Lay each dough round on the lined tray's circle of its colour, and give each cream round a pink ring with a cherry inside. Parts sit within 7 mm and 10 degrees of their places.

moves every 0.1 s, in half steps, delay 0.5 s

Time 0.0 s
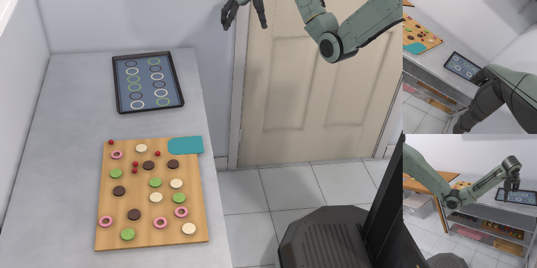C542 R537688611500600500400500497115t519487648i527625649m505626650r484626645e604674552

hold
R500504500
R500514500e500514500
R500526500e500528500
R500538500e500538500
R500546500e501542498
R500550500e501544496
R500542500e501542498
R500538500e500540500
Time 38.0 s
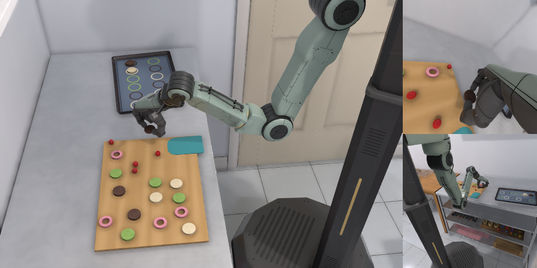C542 R455736529498600501426498567017t523530628i523580630m508553585r486549576e555723521

R497500602
R499500601
R498498599500498502500
R498500599
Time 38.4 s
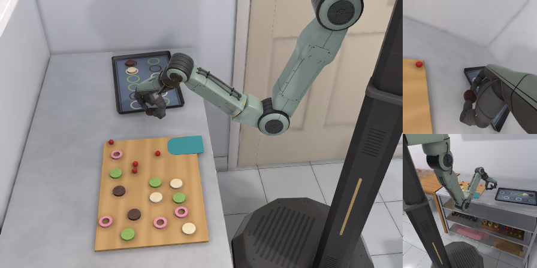C542 R455736551499600501426498567017t523530628i523580630m508553585r486549576e554723527

R497500602
R497500602
R496498600
R498500599
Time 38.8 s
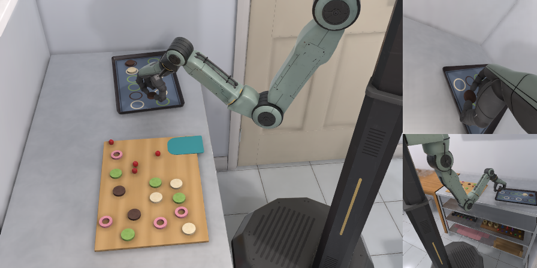C542 R454735574499600501425498567017t523530628i523580630m508553585r486549576e551721535

R499500601
R498502599
R497506587
R498510573
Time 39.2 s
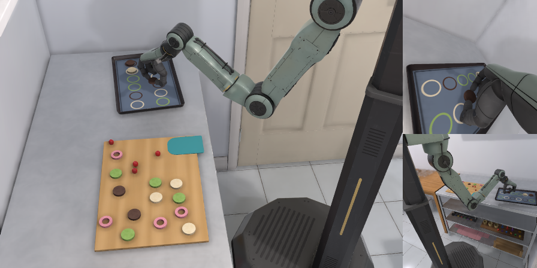C542 R453736597498600501425498566017t523530628i523579630m508553585r486549576e546718545

R499516554
R498522533
R498520517
R500514506
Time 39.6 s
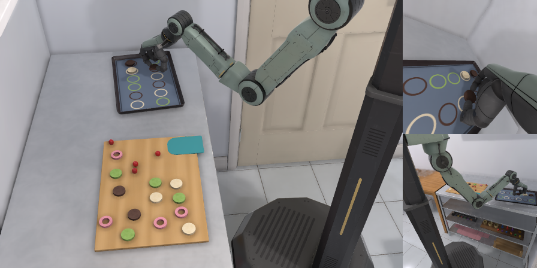C542 R452736620498600501425498566017t523530628i523579630m508553585r486549576e542712557

R500508500
hold
hold
hold
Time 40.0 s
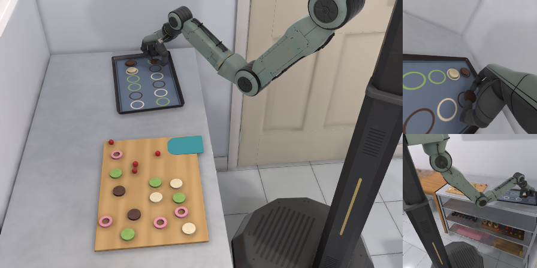C542 R452740630498600501425498566017t523530628i523579630m508553585r486549576e541710561

R500514500
R498528500
R500528500
R500518500t500501500i500499500
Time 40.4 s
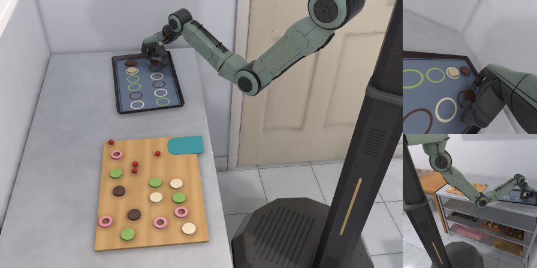C542 R452741631498600502425497566017t523530628i523579630m508553585r486549576e542710561

hold
Rt500499500i500501500
hold
Rt500498500i500501500
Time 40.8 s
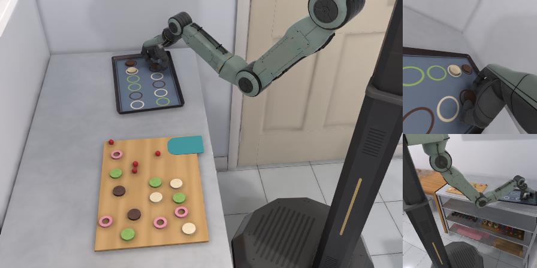C542 R452746631498600502425498566017t523530628i523579630m508553585r486549576e542711560

Rt500498500i500501500
R500500500t500497500i500503500
Rt500496500i499505500m500500501r500500501
Rt500498500i499505500m500500503r500500502
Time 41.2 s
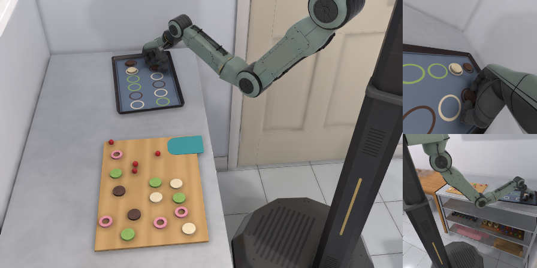C542 R452747631498600502425497566018t523530629i523580630m508553585r486549576e543711560

Rm500500504r500500503
hold
R500496500
R500490498
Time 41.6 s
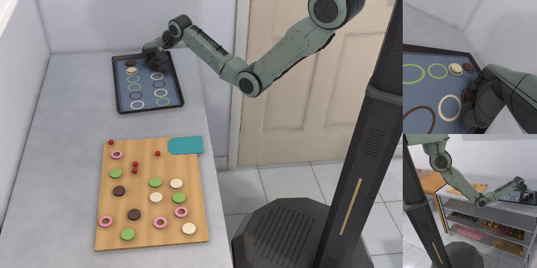C542 R452747631498600502425497566022t522527629i523583630m508553585r486549576e543711560

R500480498
R499472496500498500500t500498500i500502500m500500501r500500501
R498466484500496498500
R496462468500496498500
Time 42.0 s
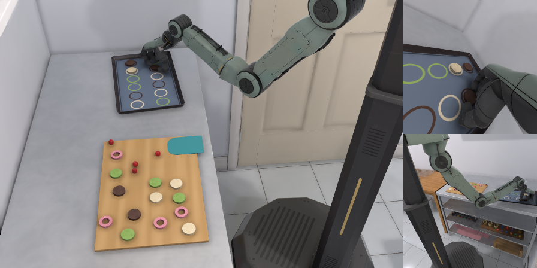C542 R452747631498600502425497566025t522526629i522587630m508553589r486549579e543711560

R493468446500494500500
R489478424500494500500
R487488408500494500500
R484496397500494500500
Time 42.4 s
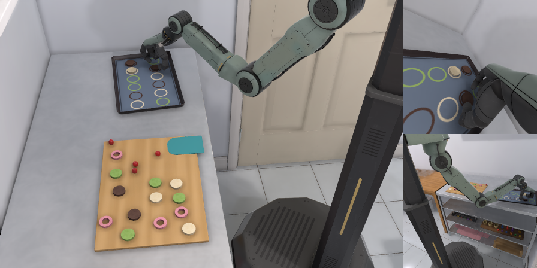C542 R452741629498600502424498565027t522524628i522588630m508553589r486549580e542711560

R483500393498494499500
R485502392498494499500
R486502394500494500500
R484500395500494500500
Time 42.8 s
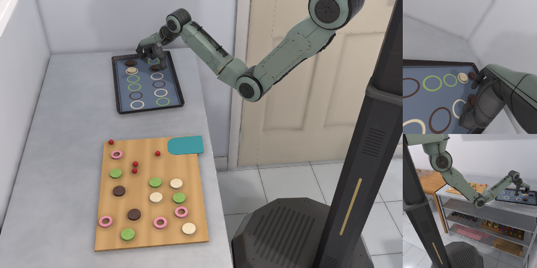C542 R450735613498600502421497562028t522524629i522589630m508553590r486549580e542714553

R483500393498494499500
R485502392498494499500
R486500394498494500500
R486500394498494500500
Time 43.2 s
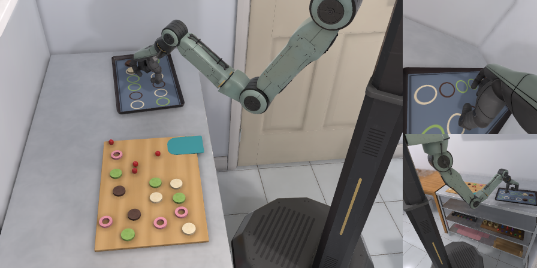C542 R446736589498600502419497558028t522524629i522589630m508553590r486549580e545718542

R486500394500494500500
R483500393500494498500
R483500393498494499500
R485500392498494500500
